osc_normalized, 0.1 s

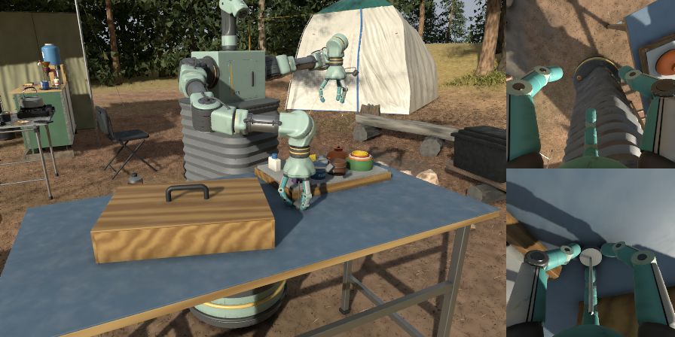R 587 -246 15, 0 0 -100, 11 -99 0, 35, tips 0 -25 147, 22 13 146, -23 13 147. L 302 387 240, 0 0 -100, 96 -28 0, 85, tips 0 51 147, 44 -26 146, -44 -25 147. Base. Camera 1194 -1056 462, -67 67 -32, 72 70 -2

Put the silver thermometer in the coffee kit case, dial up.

[0.001, 0.002, 0.011, 0.000, 0.000, 0.000, 0.63, 0.000, 0.011, 0.000, -0.006, -0.003, 0.000, 0.006, -0.001, 0.000, 0.000, 0.000, 0.000, 0.000, 0.000, 0.000, -0.21, 0.000, 0.000, 0.000, 0.000, 0.000, 0.000, 0.000, 0.000, 0.000, 0.000, 0.000, 0.000]
